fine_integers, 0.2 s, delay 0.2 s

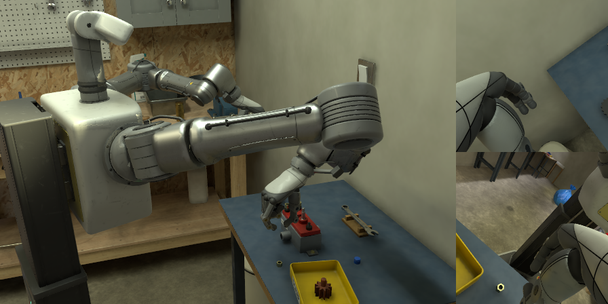R 387 -275 101, -6 1 -100, -98 17 6, 9, tips 17 33 122, 18 70 124, 7 47 80, -11 43 71. L 602 128 183, 0 0 -100, -95 31 0, 69, tips 12 -8 134, 25 -93 136, 7 -93 135, -11 -43 71. Base. Camera -232 -1016 692, 50 78 -37, 83 -55 -4
38747,-27526,10136,20013,-23663,-667,941,1676,3257,12169,1814,6965,12360,653,4672,7971,-1078,4322,7130,60212,12760,18255,18478,-25376,11,6857,1164,-834,13417,2543,-9324,13560,687,-9298,13549,-1086,-4345,7099,0,0,0

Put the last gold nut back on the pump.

37343,-29014,4598,19335,-24206,-817,960,1678,3273,12164,1793,6902,12344,625,4720,7946,-1080,4321,7142,60290,12728,18212,18485,-25379,-15,6886,1132,-850,13416,2541,-9341,13559,684,-9316,13551,-1085,-4326,7060,-4,-6,-6
